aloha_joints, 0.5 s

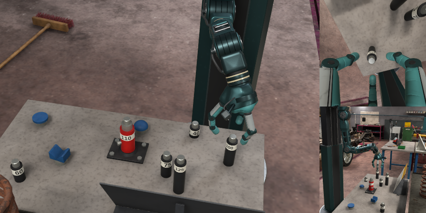R joints -25 -1 107 21 -72 146, 384 183 136, 1 0 -100, -53 -85 0, 75, tips 0 -46 152, 40 23 152, -40 23 152. Torso joints 736. Base. Camera 1234 384 924, -68 -35 -64, -46 89 2
[-0.438, -0.013, 1.862, 0.372, -1.254, 2.554, 0.51, 0.000, -0.046, 0.152, 0.040, 0.023, 0.152, -0.040, 0.023, 0.152, 0.736, 0.000, 0.000, 0.000]

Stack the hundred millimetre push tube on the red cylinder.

[-0.441, -0.014, 1.828, 0.388, -1.224, 2.539, 0.49, 0.000, -0.043, 0.152, 0.038, 0.022, 0.152, -0.038, 0.022, 0.152, 0.736, 0.000, 0.000, 0.000]
